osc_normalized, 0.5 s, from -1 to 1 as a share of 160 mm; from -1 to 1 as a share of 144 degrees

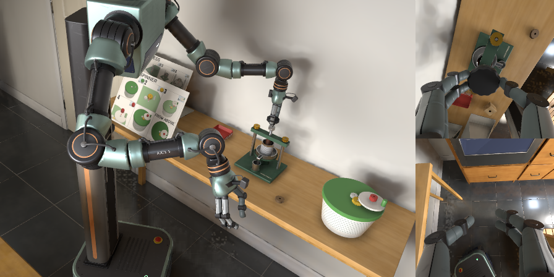R 502 -470 1102, 44 -23 -87, -47 -88 0, 36, tips 0 -27 145, 12 26 146, -12 26 146. L 622 244 1039, 0 0 -100, -19 -98 0, 48, tips 0 33 145, 12 -33 146, -12 -33 146. Base. Camera 450 -1233 1862, -6 83 -55, 99 14 10

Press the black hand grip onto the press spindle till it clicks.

[0.000, 0.000, 0.000, 0.000, 0.000, 0.000, 0.41, 0.000, 0.000, 0.000, 0.000, 0.000, 0.000, 0.000, 0.000, 0.000, 0.005, 0.000, -0.073, 0.000, 0.000, 0.000, 0.46, 0.000, 0.000, 0.000, 0.000, 0.000, 0.000, 0.000, 0.000, 0.000, 0.000, 0.000, 0.000]
